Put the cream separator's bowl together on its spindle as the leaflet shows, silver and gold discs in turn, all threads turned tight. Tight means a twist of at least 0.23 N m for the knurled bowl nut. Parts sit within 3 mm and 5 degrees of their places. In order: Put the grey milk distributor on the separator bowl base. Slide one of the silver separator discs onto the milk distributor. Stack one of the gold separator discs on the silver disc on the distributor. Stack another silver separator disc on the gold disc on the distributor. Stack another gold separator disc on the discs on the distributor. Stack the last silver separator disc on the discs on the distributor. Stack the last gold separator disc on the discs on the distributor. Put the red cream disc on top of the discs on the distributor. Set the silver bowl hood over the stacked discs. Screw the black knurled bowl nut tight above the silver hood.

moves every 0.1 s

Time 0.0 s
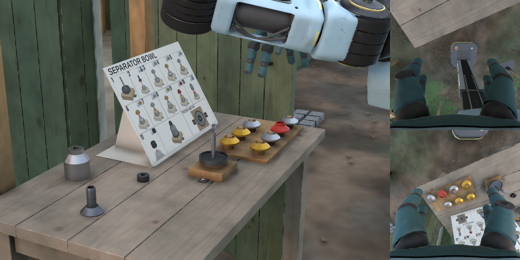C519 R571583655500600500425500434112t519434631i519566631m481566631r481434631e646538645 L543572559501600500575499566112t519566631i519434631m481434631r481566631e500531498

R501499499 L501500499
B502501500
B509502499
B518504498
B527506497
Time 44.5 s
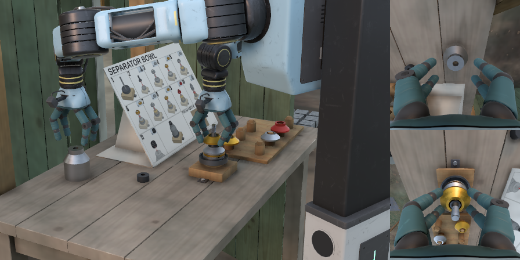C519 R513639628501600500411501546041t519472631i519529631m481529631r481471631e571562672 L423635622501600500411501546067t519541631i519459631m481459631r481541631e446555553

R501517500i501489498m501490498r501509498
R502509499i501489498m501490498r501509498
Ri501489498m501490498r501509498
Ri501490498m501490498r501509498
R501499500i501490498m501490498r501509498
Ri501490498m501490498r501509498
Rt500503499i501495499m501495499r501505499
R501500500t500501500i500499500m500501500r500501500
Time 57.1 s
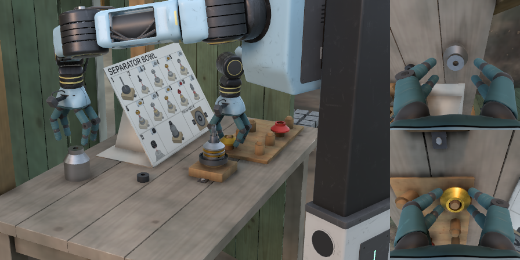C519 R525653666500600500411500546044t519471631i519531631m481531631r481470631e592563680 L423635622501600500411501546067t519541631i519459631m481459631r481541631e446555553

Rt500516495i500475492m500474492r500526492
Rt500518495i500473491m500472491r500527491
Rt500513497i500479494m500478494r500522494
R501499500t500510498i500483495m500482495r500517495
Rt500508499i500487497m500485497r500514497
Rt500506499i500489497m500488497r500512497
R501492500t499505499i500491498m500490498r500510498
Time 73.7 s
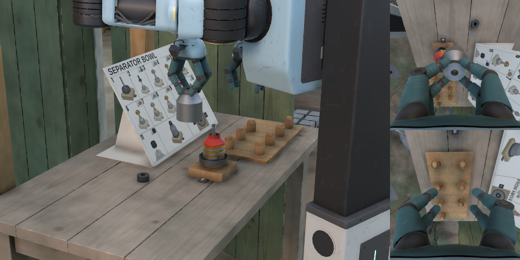C519 R538615677500600499411500546060t519462631i519538631m481538631r481462631e612544683 L500604627500600500411500546014t519514631i519484631m481484631r481515630e450543569

L551519502
L532528500
L516530499
L505522498
hold
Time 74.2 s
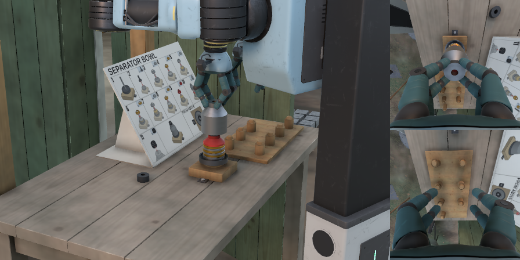C519 R538615677500600500411500546060t519462631i519538631m481538631r481462631e612544683 L513614628500600500411500546014t519514631i519484631m481484631r481515630e455548579

hold
hold
Li501522489m501522489r501481491
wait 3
Li501522489m501523489r501480491
R499499498 L499499499
hold
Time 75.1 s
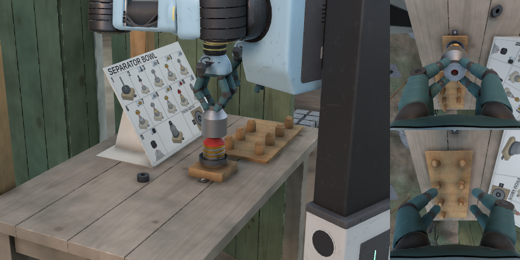C519 R538615677500600500411500546060t519462631i519538631m481538631r481462631e612544683 L513615628501600500411500546014t519514631i519484631m481484630r481515630e455548579

Li501522489m501522489r501480491
R500500498 Li501522489m501522489r501480491
Li501522489m501522489r501481491
Li501522489m501522489r501480491
Li501522489m501522489r501480491
L501504498i501522489m501523489r501480491
L501513498i501522489m501523489r501480491e502504502
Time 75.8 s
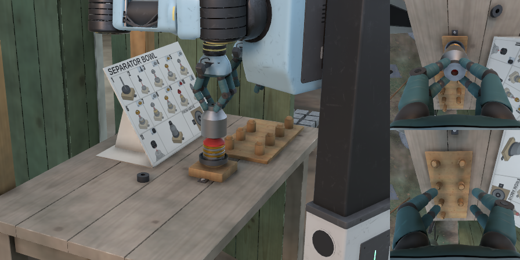C519 R538615677500600500411500546060t519462631i519538631m481538631r481462631e612544683 L513616628501600500411500546014t519514631i519484631m481484630r481515630e455549579

L501523498i501522489m501523489r501480491e502508502
L500532499i501522489m501522489r501480491e503512503
L500535499i501522489m501522489r501480491
L500532499i501522489m501522489r502480491
L501524498i502522489m502522489r502480491
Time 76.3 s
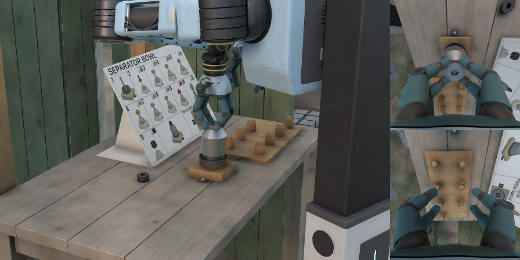C519 R538615677500600500411500546060t519462631i519538631m481538631r481462631e612544683 L513629628501600500411501546014t519514631i519484630m481484630r481515630e456554580

Li502522489m502522489r502480491
Li502522489m502522489r502480491
Li502522489m502522489r502480491
L500500499i502522489m502522489r502480491
Li502522489m502522489r502480491
Lt499489496i501517493m501517493r501485494
Lt500496499i500506498m500506498r500495498
L500500499t500501500i500499500m500499500r500501500
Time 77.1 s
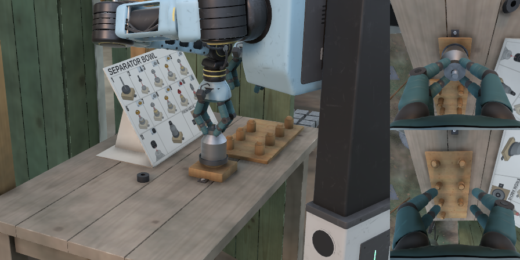C519 R538615677500600500411500546060t519462631i519538631m481538631r481462631e612544683 L513632628501600500411500546015t519515631i519484631m481484630r481515630e457555580

Lt500503500i500497500m500497500r500503500
L500498499t500505500i500495500m500495500r500505500
L500492499t499518500i500483500m500483500r500517500
L500484498i500483500m500484500r500517500
L499474498t500511500i500490500m500490500r500511500
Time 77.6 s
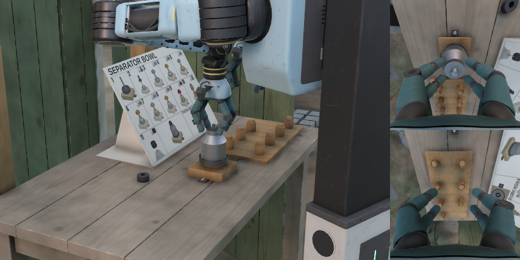C519 R538615677500600500411500546060t519462631i519538631m481538631r481462631e612544683 L513629628501600500411500546043t519530631i519471631m481471631r481529631e457554580

L495468497t500503500
L480472493
L463482489
L451499486
L447515485
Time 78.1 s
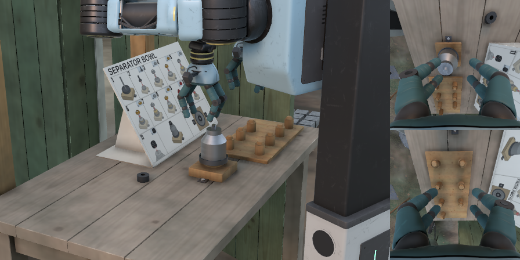C519 R538615677500600500411500546060t519462631i519538631m481538631r481462631e612544683 L503620625501600501411500546050t519533631i519467631m481467631r481533631e451549571

L450529485499501500500
L454538486499502500500
L457541487500503500500e495512476
L458543488500504501500e496510479
L458542488500504501500
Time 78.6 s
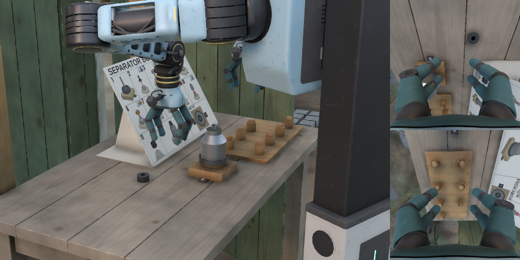C519 R538615677500600500411500546060t519462631i519538631m481538631r481462631e612544683 L482636620501600500413501549050t519533631i519467631m481467631r481533631e447554557

L459540488500504501500
L464534489
L470527491501502501500
R501499499 L481517494
hold
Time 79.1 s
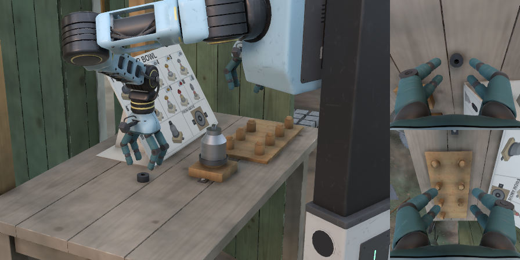C519 R538615677500600500411500546060t519462631i519538631m481538631r481462631e612544683 L467650616501600500415501552050t519533631i519467631m481467631r481533631e446558552

hold
L500500499500500500500
hold
hold
L501499499
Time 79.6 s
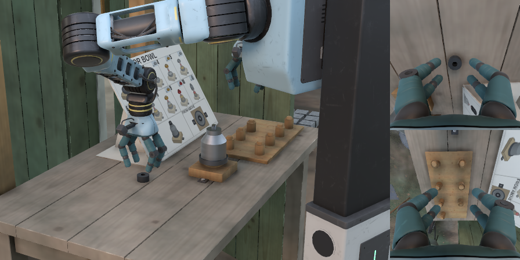C519 R538615677500600500411500546060t519462631i519538631m481538631r481462631e612544683 L466651616501600500415501552050t519533631i519467631m481467631r481533631e446558552

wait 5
L501499500
hold
hold
hold
L501510500t500494500i500506500m500506500r500494500
L501520500t500488500i500512500m500512500r500488500
L502524500t500488500i500512500
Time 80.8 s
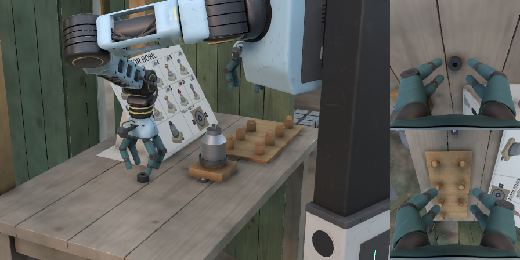C519 R538615676500600500411500546060t519462631i519538631m481538631r481462631e612544683 L467653616501600500415501552040t519528631i519472631m481472631r481528631e447560553

L501522500t500488500i500512500m500512500r500489500
L501514499t500494500i500508500m500508500r500492500
Lt500493498i500511497m500510497r500490497
Lt500496500i500504500m500503500r500497500
Li500503501m500503501r500497501
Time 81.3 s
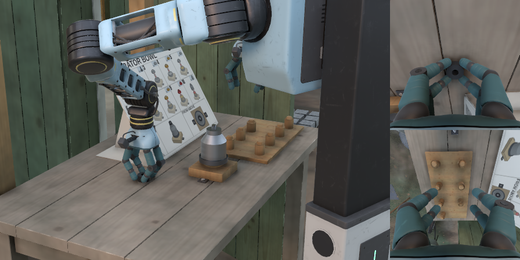C519 R538615676500600500411500546060t519462631i519538631m481538631r481462631e612544683 L467659616501600500415501552012t519515630i519486630m481486630r481515630e448563555

Lt500492497i500513495m500512496r500488496
Lt500484491i500525486m500525487r500475487
Lt500486492i500523487m500522488r500478488
Lt500488495i500518491m500518491r500481491
Lt499490497i500517492m500516492r500483492
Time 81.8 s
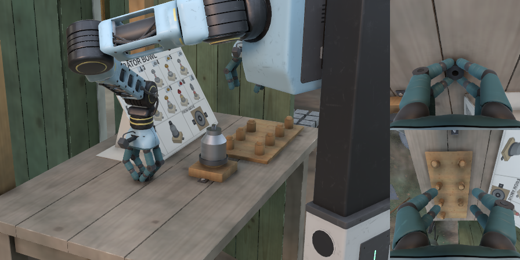C519 R538615677500600500411500546060t519462631i519538631m481538631r481462631e612544683 L467659616501600500415501552003t519510628i519491629m481490629r481511629e448563555

Lr500482492
L501493499m500516493
L500482499t499491496i500516493m500515493r500484493
L501468500t500492496i500514494m500513494r500486494
L503456500t500493497i500512495m500511495r500488495e494478493
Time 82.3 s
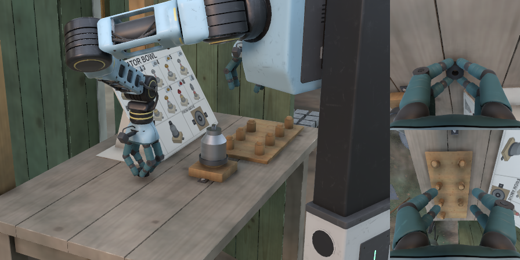C519 R538615677500600500411500546060t519462631i519538631m481538631r481462631e612544683 L467654616501600500415501552004t519510629i519490630m481490629r481511630e447560553

L510449502t499495498i500510496m500510496r500490496
L519446504i500509496m500508496r500491496
L530449507t499496499m500508497r500492497
L541455509i500508497m500507497r500493497
L548461511i500507497
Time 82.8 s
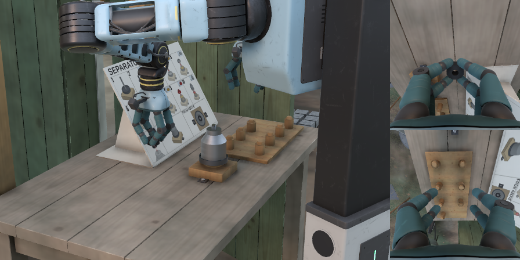C519 R538615676500600500411500546060t519462631i519538631m481538631r481462631e612544683 L476633618501600500415500552005t519511630i519490630m481489630r481512630e445552553

L551464512t500496499m500506498r500493498
L554469513i500506498r500494498
L556475514t500497498i500505498m500505498r500495498e513491542
L557484513t499498499i500504499m500504499r500495498e516496543
L555492513i500503499m500503499r500497499e519499543
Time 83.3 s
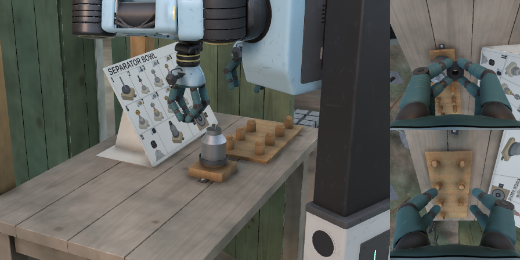C519 R538615677500600500411500546060t519462631i519538631m481538631r481462631e612544683 L499620625500600500415500552006t519511630i519489630m481489630r481512630e450548569

L547500511i500504498r500495498
L535509508t500497499i500505498m500505498
L522511504
L511508501
hold
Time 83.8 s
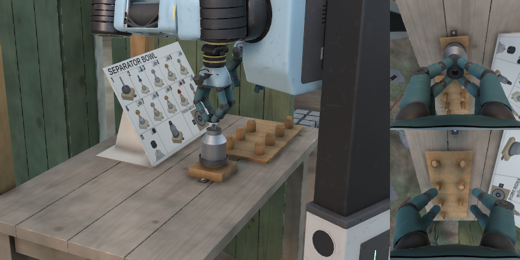C519 R538615677500600500411500546060t519462631i519538631m481538631r481462631e612544683 L513623628501600499415501552007t519511630i519489630m481489630r481512630e456551580

L501500499501500500500
hold
hold
L500500499
hold
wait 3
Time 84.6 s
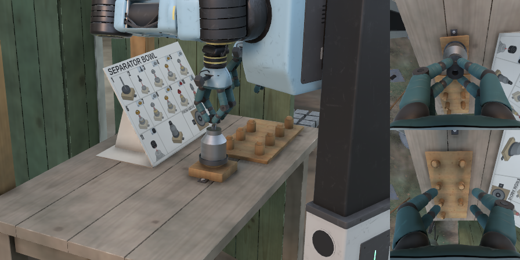C519 R538615677500600500411500546060t519462631i519538631m481538631r481462631e612544683 L513623628501600500415501552007t519511630i519489630m481489630r481512630e456551580

L499500498
hold
hold
hold
L500501498
L500503498
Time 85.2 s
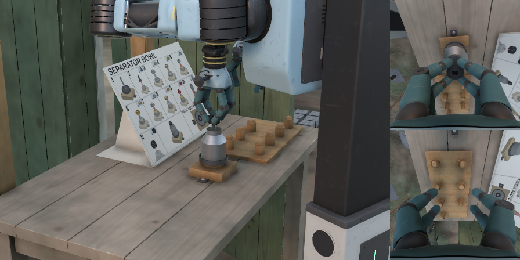C519 R538615677500600500411500546060t519462631i519538631m481538631r481462631e612544683 L513623628501600500415501552007t519511630i519489630m481489630r481512630e456551580

L500506498
L500509499500504500500
L500507499500522500500
L500504499500544500500
L500501498500560500500
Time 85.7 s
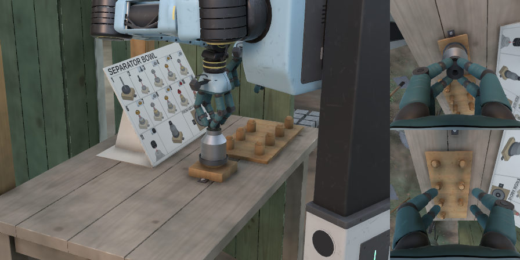C519 R538615677500600500411500546060t519462631i519538631m481538631r481462631e612544683 L513626628501600500428501570006t519511630i519489630m481489630r481512630e456552580

L500500498500566500500
L499500498500568500500
L499500499500568500500e501490503
L500500499500568500500
L500500499501568500500
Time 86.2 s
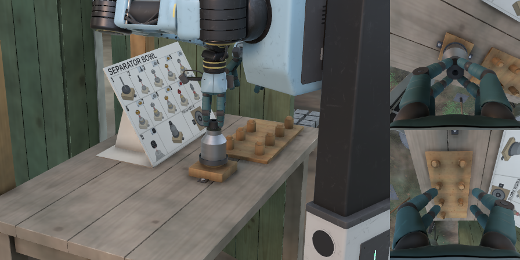C519 R538615677500600500411500546060t519462631i519538631m481538631r481462631e612544683 L513626628501600500520500598006t519511630i519489630m481489630r481512630e457548581

L500500498501568500500
L500500499500568500500
L500500499500568500500
L500500498500569500500
L500500498500569500500e501492502
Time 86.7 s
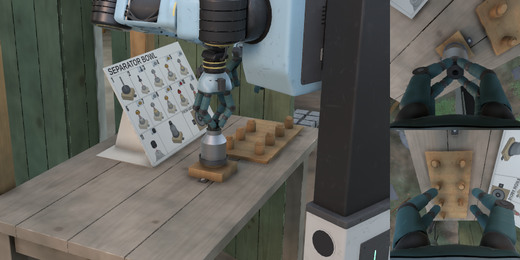C519 R538615677500600500411500546060t519462631i519538631m481538631r481462631e612544683 L513626628501600500594499535006t519511630i519489630m481489630r481512630e457546582

L500500498500569500500
L500500498500568500500
L500500498500568500500
L500500498500568500500
L500500498500568500500
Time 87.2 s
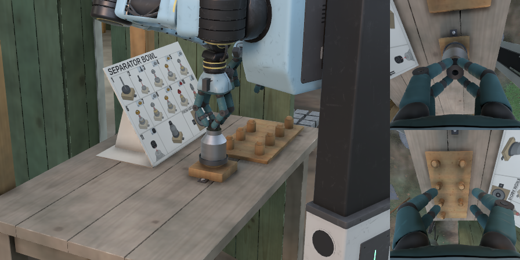C519 R538615677500600500411500546060t519462631i519538631m481538631r481462631e612544683 L513626628500600500578500438006t519511630i519489630m481489630r481512630e458544583

L500500498500568500500
L500500498500568500500
L500500498500569500500e503494503
L500500498500569500500
L499500498500568500500
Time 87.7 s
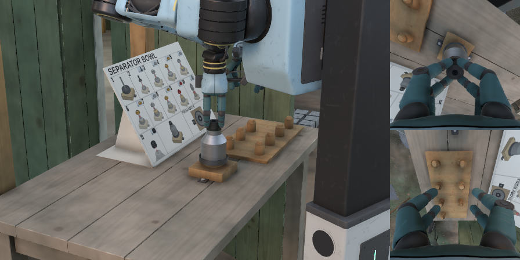C519 R538615677500600500411500546060t519462631i519538631m481538631r481462631e612544683 L513626628500600500488500401006t519511630i519488630m481489630r481512630e458542583

L500500498500564500500
L499500498500546500500
hold
hold
hold
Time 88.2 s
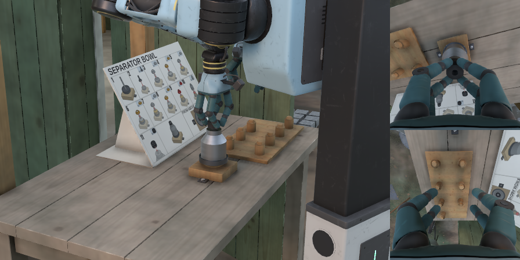C519 R538615677500600500411500546060t519462631i519538631m481538631r481462631e612544683 L513626628501600500434501425006t519511630i519488630m481489630r481512630e458541583

hold
hold
L500500498500497500500t499499500i500504499m500503499r500497499
L500500498500493500500t499504501i500499500m500498500r500501500
L500500498500479500500t499508501i500493501m500493501r500507501
L499500498500464500500t500509501i500491501m500492501r500508501
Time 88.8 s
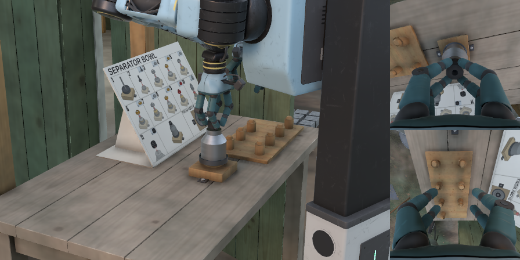C519 R538615677500600500411500546060t519462631i519538631m481538631r481462631e612544683 L513626628501600500441501420011t519514631i519487630m481486630r481513630e458541583

L500500499500449500500t500507500i500491500m500492501r500509501
L500500499500439500500t500503500i500493500r500505501e500502500
L500499499500433500500i500498500m500498500r500502500
L500499499500431500500
L500499499500430500500i500501500
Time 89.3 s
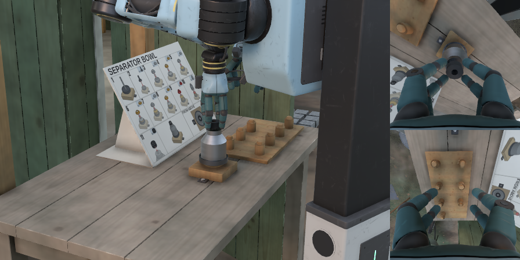C519 R538615677500600500411500546060t519462631i519538631m481538631r481462631e612544683 L513626628501600500524500403026t519521631i519478631m481479631r481521631e458542583

L500500499500430500500
L500500499501430500500
L500500499501431500500
L500499499500431500500e499503499
L500499498500430500500
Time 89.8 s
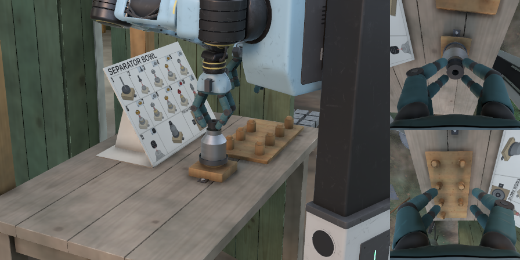C519 R538615677500600500411500546060t519462631i519538631m481538631r481462631e612544683 L513627628501600500596499471026t519521631i519479631m481479631r481521631e457545582

L501500498500430500500
L501500498500430500500
L500500499500431500500
L500499499500431500500
L500500499500430500500
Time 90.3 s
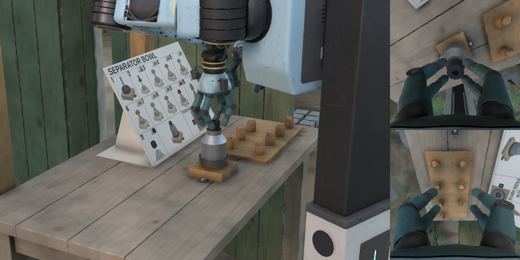C519 R538615677500600500411500546060t519462631i519538631m481538631r481462631e612544683 L513627628501600500573499568026t519521631i519479631m481479631r481521631e457547581

L501500499500430500500e500506499
L500500499500430500500
L500500499500431501500
L500500499500431500500
L500499499500430500500e500507499
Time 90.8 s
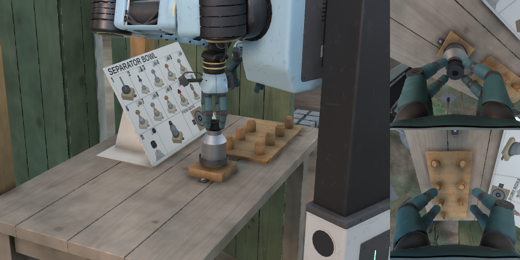C519 R538615677500600500411500546060t519462631i519538631m481538631r481462631e612543683 L513627628501600500478500598026t519521631i519479631m481479631r481521631e456550580

L500499499500430500500
L500499498500430500500
L501499498500430500500
L501500498500431500500e500506499
L500500499500431500500
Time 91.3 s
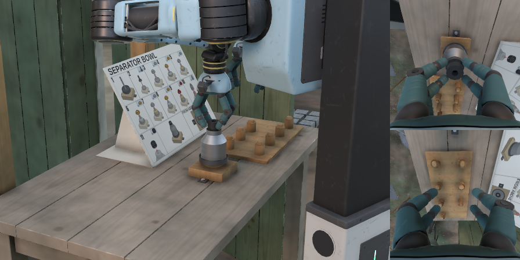C519 R538615677500600500411500546060t519462631i519538631m481538631r481462631e612544683 L513626628501600500405500530026t519521631i519479631m481479631r481521631e456554579

L500500499500434500500
L500500499500453500500
L500500499500475500500
hold
hold
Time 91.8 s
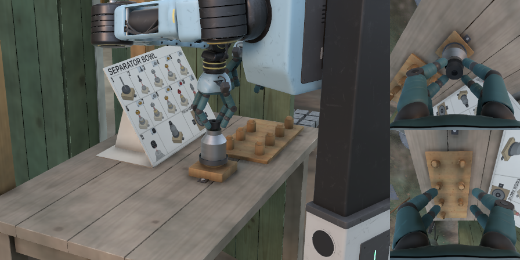C519 R538615677500600500411500546060t519462631i519538631m481538631r481462631e612544683 L513627628500600500405500469026t519521631i519479631m481479631r481521631e456556579

hold
hold
Lt500495500i500505500m500505500r500496500
L501499499
Lt500495500i500505500r500496500
Lt500495500i500505500m500505500r500496500
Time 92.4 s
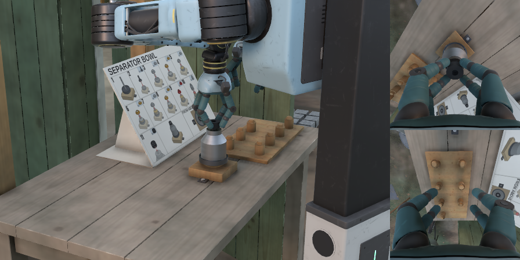C519 R538615677500600500411500546060t519462631i519538631m481538631r481462631e612544683 L513626628501600500405500469015t519515631i519484631m481484631r481517631e456556579

Li500504500r500496500
Lt500499500i500501500m500501500r500499500
Lt500493497i500511495m500512495r500489496
Lt500487494i500520490m500521490r500480491
L500500499500512500500t500487494r500481491
L500499499500534500500t500493496i500513494m500513494r500488494
L500499499500554500500t500495498i500510496m500510496r500490496
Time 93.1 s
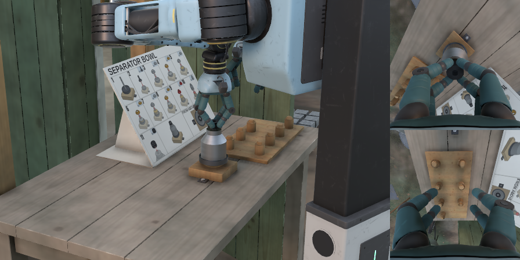C519 R538615677500600500411500546060t519462631i519538631m481538631r481462631e612544683 L513627628501600500401501483004t519510629i519490629m481489630r481511630e456555579

L500499499500564500500
L500499499500568500500t499493497i500512494m500512494r500488494e500488503
L500499499500568500500t499492496i500514493m500514493r500486493
L500499499500569500500m500515493r500485493
L500499499500569500500i500514493
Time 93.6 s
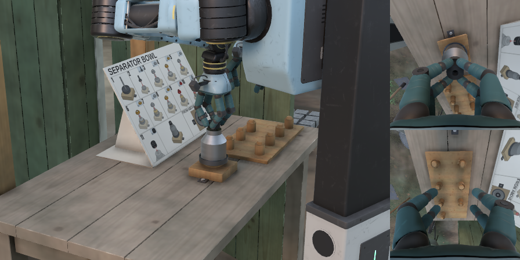C519 R538615677500600500411500546060t519462631i519538631m481538631r481462631e612544683 L513627628501600500431501573004t519510629i519490629m481489630r481511629e456552580

L500499499500569500500t499492497i500515493r500485493
L500499499500569500500t499491496i500516492m500516492r500484492
L500499499500569500500
L500499499501568500500e501492502
L500499499501568500500
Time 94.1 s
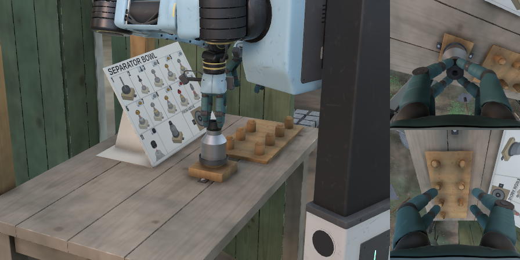C519 R538615677500600500411500546060t519462631i519538631m481538631r481462631e612544683 L513627628501600500527500596004t519510629i519490629m481489630r481511629e457549581

L500499499500569500500
L500499499500569500500
L500499499500569500500
L500499499500569500500
L501499499500569500500e501492503
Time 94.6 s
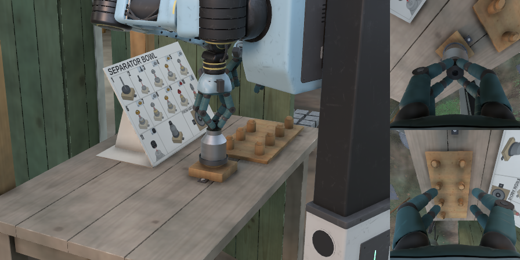C519 R538615677500600500411500546060t519462631i519538631m481538631r481462631e612544683 L513627628501600500596500527004t519510629i519490629m481489629r481511629e457546582

L500499499500569500500
L500499498500569500500
L500499498500568500500
L500499498500568500500
L500499498500569499500
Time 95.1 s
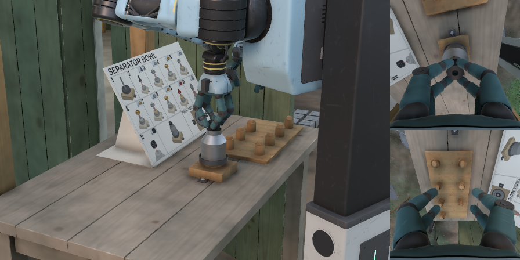C519 R538615677500600500411500546060t519462631i519538631m481538631r481462631e612544683 L513627628500600500573500432004t519510629i519490629m481489629r481511629e458544583

L500499498500569499500
L500499498500569500500e502493502
L500499498500569500500
L500499498500569500500
L500499498500569500500
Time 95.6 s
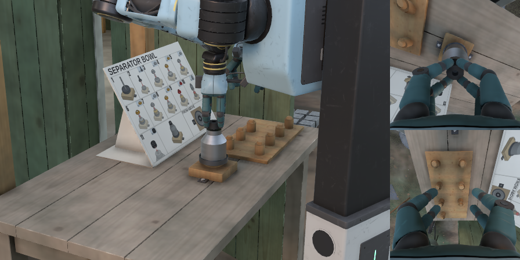C519 R538615677500600500411500546060t519462631i519538631m481538631r481462631e612544683 L513627628501600500479500402004t519510629i519490629m481489629r481511629e458542583

L500499498500556500500
L500499498500535500500
hold
Lt500493497i500512494m500513494r500487494
Lt500495498i500509496m500510495r500491496
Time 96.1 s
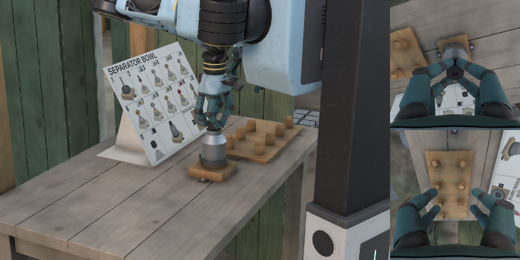C519 R538615677500600500411500546060t519462631i519538631m481538631r481462631e612544683 L513627628501600500434501425004t519510629i519490629m481489629r481511629e458541584

hold
Lm500510496
L500499499500497500500t499499500i500505498m500506498r500495498
L500499499500493500500t499506501i500497500m500497500r500503500
L500499499500479500500t499510502i500491502m500492502r500508502
L500499498500464500500t500509502i500490502m500491502r500509502
